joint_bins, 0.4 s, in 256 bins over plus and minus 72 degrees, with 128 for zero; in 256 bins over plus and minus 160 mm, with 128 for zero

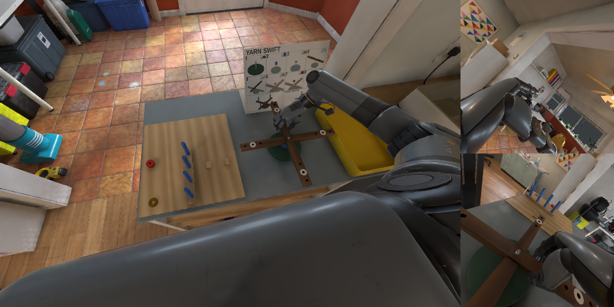R joints 25 63 -34 79 106 -76 -85, 504 -366 84, -5 0 -100, 2 100 0, 24, tips 17 26 123, 25 67 125, 6 67 124, -14 67 120. L joints -14 61 69 133 -138 64 -71, 437 460 692, 99 -13 1, -13 -96 -24, 96, tips 17 13 122, 29 -106 123, 6 -107 125, -18 -107 121. Torso joints 761. Base. Head -13 62. Camera 114 -15 697, 46 -11 -88, -23 -97 0

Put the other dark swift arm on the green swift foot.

129 126 127 125 128 127 128 25 128 128 128 128 128 128 128 128 128 128 128 128 128 128 128 128 128 128 128 255 128 128 128 128 128 128 128 128 128 128 128 128 128 128 128 128 128 128
